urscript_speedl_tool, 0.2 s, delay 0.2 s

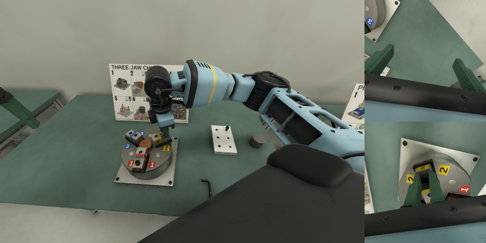R -67 371 301, -1 100 0, 37 0 -93, 15. L -401 204 168, 0 100 -1, -90 0 -44, 110. Base. Head -26 46. Camera 507, 0 72 70, 100 0 0

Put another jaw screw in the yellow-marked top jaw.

speedl(in_tool([0.001, 0.001, 0.005, 0.02, 0.00, 0.00]), a=5) # right
rq_move(186) # right
speedl(in_tool([0.000, 0.000, 0.000, 0.00, 0.00, 0.00]), a=5) # left
rq_move(0) # left
set_base([0.000, 0.000, 0.00])
set_head([0.00, 0.00])
